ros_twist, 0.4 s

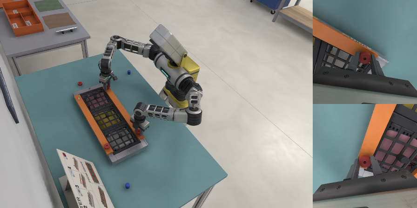R 436 -221 73, 0 0 -100, 84 54 0, 32. L 433 225 72, 0 0 -100, -31 95 0, 32. Base. Camera 914 960 1267, -43 -54 -73, -84 54 9

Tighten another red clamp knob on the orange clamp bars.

right_twist: {linear: {x: -0.001, y: 0.000, z: -0.001}, angular: {x: 0.00, y: 0.00, z: -2.05}}
right_gripper: {position: 0.020}
left_twist: {linear: {x: -0.001, y: 0.002, z: 0.001}, angular: {x: 0.00, y: 0.00, z: -2.07}}
left_gripper: {position: 0.020}
cmd_vel: {linear: {x: 0.000, y: 0.000}, angular: {z: 0.000}}
